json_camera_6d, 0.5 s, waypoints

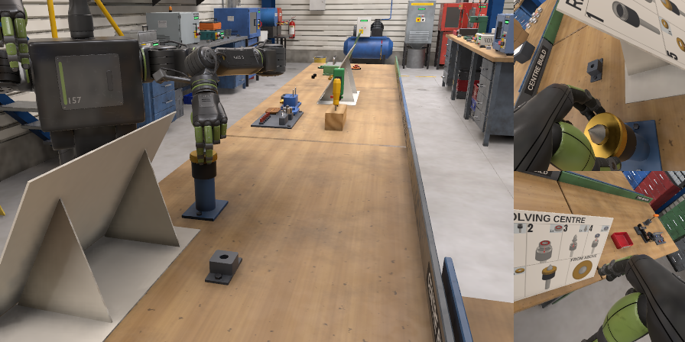R -444 -210 880, 1 94 33, 41 30 -86, 96, tips 15 -12 123, 24 105 124, 6 106 125, -10 40 66, -21 39 60. L -124 -40 1087, 1 94 33, -19 -33 93, 56, tips 17 -11 124, 24 -83 125, 6 -83 125, -9 -41 58, -22 -41 52. Base. Camera 466, -1 -94 -33
{"right": {"position": [-0.444, -0.210, 0.880], "rotation": [0.911, -0.143, 0.388, 0.413, 0.302, -0.859], "gripper": 0.096, "thumb": [0.015, -0.012, 0.123], "index": [0.024, 0.105, 0.124], "middle": [0.006, 0.106, 0.125], "ring": [-0.010, 0.040, 0.066], "little": [-0.021, 0.039, 0.060]}, "left": {"position": [-0.124, -0.040, 1.087], "rotation": [-0.981, 0.074, -0.179, -0.194, -0.327, 0.925], "gripper": 0.056, "thumb": [0.017, -0.011, 0.124], "index": [0.024, -0.083, 0.125], "middle": [0.006, -0.083, 0.125], "ring": [-0.009, -0.041, 0.058], "little": [-0.022, -0.041, 0.052]}, "base": [0.000, 0.000, 0.000]}

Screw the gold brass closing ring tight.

{"right": {"position": [-0.444, -0.209, 0.880], "rotation": [0.911, -0.143, 0.387, 0.413, 0.302, -0.859], "gripper": 0.096, "thumb": [0.015, -0.012, 0.123], "index": [0.024, 0.106, 0.124], "middle": [0.005, 0.106, 0.125], "ring": [-0.010, 0.040, 0.066], "little": [-0.021, 0.039, 0.060]}, "left": {"position": [-0.124, -0.040, 1.086], "rotation": [-0.784, -0.196, 0.588, 0.620, -0.265, 0.738], "gripper": 0.041, "thumb": [0.016, -0.035, 0.121], "index": [0.022, -0.070, 0.124], "middle": [0.006, -0.071, 0.123], "ring": [-0.010, -0.043, 0.056], "little": [-0.022, -0.042, 0.051]}, "base": [0.000, 0.001, -0.001]}
